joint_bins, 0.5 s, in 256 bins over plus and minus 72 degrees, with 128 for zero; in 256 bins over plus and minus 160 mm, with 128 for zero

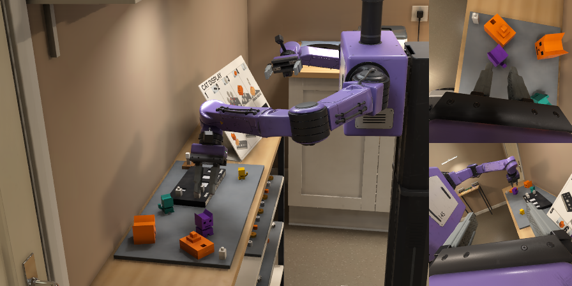R joints 133 127 45 136 126 78 -87, 326 -220 273, 15 99 -7, 97 -16 -19, 94. L joints 91 61 79 103 16 125 81, 516 400 122, 8 57 -82, 99 -13 0, 31. Torso joints 789. Base. Camera 260 1917 893, 13 -91 -38, -99 -13 -4

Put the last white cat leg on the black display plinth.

128 128 128 128 128 128 128 255 124 159 125 134 132 103 125 93 128 128 128 128
